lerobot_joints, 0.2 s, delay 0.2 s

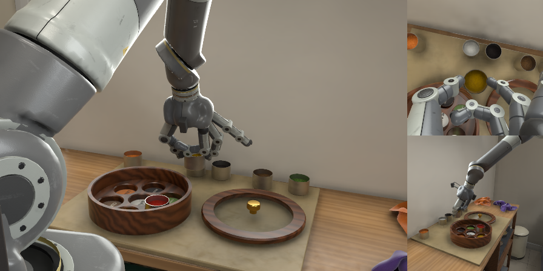R joints 35 43 36 100 -62 32 118, 732 -87 115, 41 -5 -91, -5 -100 3, 45, tips 0 -34 175, 30 126 155, 0 34 178, -30 -25 119. Torso joints 755. Base. Camera -248 -234 498, 94 12 -33, 14 -99 3
{"j1.pos": 34.6, "j2.pos": 42.8, "j3.pos": 36.4, "j4.pos": 99.7, "j5.pos": -61.8, "j6.pos": 32.0, "j7.pos": 117.8, "grip.pos": 30, "thumb_x.pos": 0.0, "thumb_y.pos": -34.2, "thumb_z.pos": 175.4, "index_x.pos": 30.3, "index_y.pos": 126.3, "index_z.pos": 155.3, "middle_x.pos": 0.0, "middle_y.pos": 34.4, "middle_z.pos": 178.1, "ring_x.pos": -30.3, "ring_y.pos": -25.3, "ring_z.pos": 119.2, "t1.pos": 754.7, "forward.pos": 0.0, "left.pos": 0.0, "turn_left.pos": 0.0}

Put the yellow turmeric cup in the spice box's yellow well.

{"j1.pos": 32.7, "j2.pos": 29.7, "j3.pos": 36.9, "j4.pos": 113.6, "j5.pos": -61.5, "j6.pos": 31.0, "j7.pos": 131.9, "grip.pos": 20, "thumb_x.pos": 0.0, "thumb_y.pos": -27.1, "thumb_z.pos": 173.4, "index_x.pos": 30.3, "index_y.pos": 126.0, "index_z.pos": 155.7, "middle_x.pos": 0.0, "middle_y.pos": 23.2, "middle_z.pos": 175.4, "ring_x.pos": -30.3, "ring_y.pos": -25.4, "ring_z.pos": 119.2, "t1.pos": 755.1, "forward.pos": -0.2, "left.pos": 0.0, "turn_left.pos": 0.0}
